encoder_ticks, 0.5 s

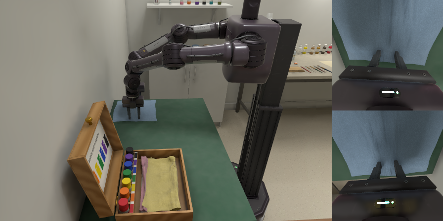R joints 87 1 -127 40 -61 25 38, 625 -106 13, 0 0 -100, 99 16 0, 36. L joints 87 3 -119 49 -65 16 60, 596 72 13, 0 0 -100, -99 -16 0, 40. Torso joints 734. Base. Camera 310 1136 681, 9 -86 -50, -99 -11 1
3038,2058,597,2504,1351,2336,2477,36,3034,2081,689,2603,1312,2230,2728,40,734,0,0,2048

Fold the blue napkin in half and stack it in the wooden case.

3035,2057,596,2500,1353,2338,2476,23,3032,2081,689,2602,1314,2230,2727,19,734,0,0,2048
